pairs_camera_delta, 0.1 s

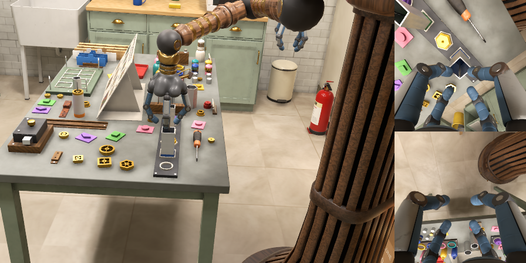R 412 -388 1955, -6 88 47, -78 25 -57, 69, tips 0 -45 179, 44 0 179, 0 44 179, -44 0 179. L -110 -43 1547, -7 88 47, 100 5 6, 51, tips 0 35 178, 35 0 178, 0 -35 178, -35 0 178. Base. Camera 872, 6 -88 -48

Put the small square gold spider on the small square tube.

R: position x=+0 y=+0 z=+0 rotation rx=+0.1 ry=+0.0 rz=+0.0 grip=-1 thumb thumb_x=+0 thumb_y=+0 thumb_z=+0 index index_x=+0 index_y=+0 index_z=+0 middle middle_x=+0 middle_y=+1 middle_z=+0 ring ring_x=-1 ring_y=+0 ring_z=+0 | L: position x=-28 y=-7 z=-33 rotation rx=+0.5 ry=-1.3 rz=-0.7 grip=+4 thumb thumb_x=+0 thumb_y=+2 thumb_z=+1 index index_x=+2 index_y=+0 index_z=+1 middle middle_x=+0 middle_y=-2 middle_z=+1 ring ring_x=-2 ring_y=+0 ring_z=+1 | base forward=+0 left=+0 turn_left=+0.0
